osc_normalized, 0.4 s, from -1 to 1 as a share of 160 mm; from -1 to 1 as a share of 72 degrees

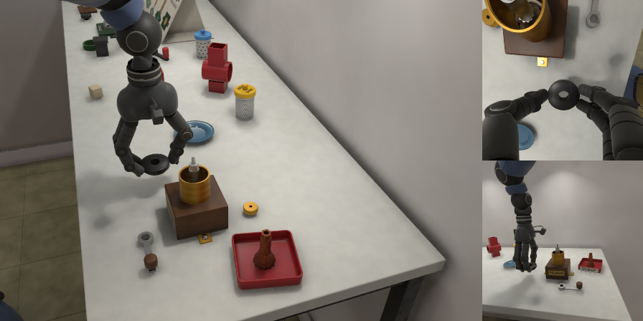R 654 -357 74, 1 0 -100, -98 21 -1, 50, tips 0 -37 176, 15 37 178, -15 36 178. Base. Camera 408 -1071 618, 43 68 -59, 85 -53 2

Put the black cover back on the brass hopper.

[0.064, -0.281, 0.478, 0.001, -0.001, -0.010, 0.54, 0.000, 0.000, 0.000, 0.000, 0.000, 0.000, 0.000, 0.000, 0.000, 0.000, 0.000, 0.000]
